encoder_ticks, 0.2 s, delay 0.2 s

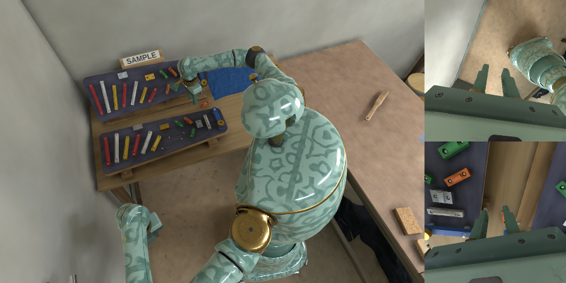R joints 82 57 -77 91 115 -107 8, 525 -352 110, 1 1 -100, 85 -52 0, 30. L joints 100 72 -90 127 126 -110 56, 388 310 172, 0 0 -100, -57 -82 0, 27. Torso joints 297. Base. Camera 66 437 1120, 23 -49 -84, -93 -36 -5
2983,2692,1176,3078,3360,826,2143,30,3184,2869,1021,3493,3485,799,2680,27,297,0,0,2048

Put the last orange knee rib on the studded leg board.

2920,2759,1188,3053,3311,904,2103,30,3185,2869,1021,3493,3485,799,2680,27,297,0,0,2048
